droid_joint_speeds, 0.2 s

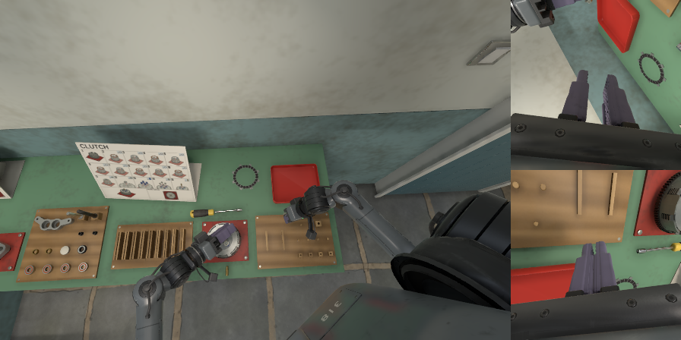R joints -29 11 9 105 -62 -54 78, 235 -225 920, 10 30 -95, 35 88 32, 4. L joints 1 17 -26 81 -60 0 53, 336 -31 1002, 6 -93 -36, 49 34 -80, 22. Torso joints 696. Base. Head -39 69. Camera 203 -36 1803, 28 -23 -93, -64 -77 0

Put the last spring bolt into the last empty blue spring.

[0.02, 0.32, -0.16, 0.05, -0.09, 0.57, -0.91, 1.00, 0.00, -0.01, 0.00, -0.01, 0.00, 0.00, 0.00, 0.77, 0.000, 0.000, 0.000, 0.00, 0.00, 0.00]
